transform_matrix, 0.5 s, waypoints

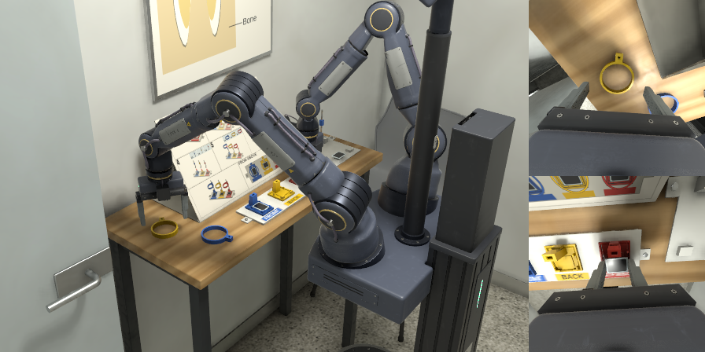R 380 -104 899, 0 0 -100, 2 -100 0, 40. L 522 339 911, 0 0 -100, -55 -83 0, 100. Base. Camera -602 1306 1868, 55 -68 -50, -78 -63 0
right matrix: 1.000 0.016 -0.002 0.380 0.016 -1.000 -0.003 -0.104 -0.002 0.003 -1.000 0.899; gripper: 0.040
left matrix: 0.833 -0.554 0.001 0.522 -0.554 -0.833 -0.005 0.339 0.003 0.004 -1.000 0.911; gripper: 0.100
base: 0.000 0.000 0.000

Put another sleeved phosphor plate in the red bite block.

right matrix: 1.000 -0.008 0.002 0.385 -0.008 -1.000 0.000 -0.102 0.002 0.000 -1.000 0.898; gripper: 0.000
left matrix: 0.832 -0.554 0.001 0.521 -0.554 -0.832 -0.005 0.339 0.004 0.003 -1.000 0.911
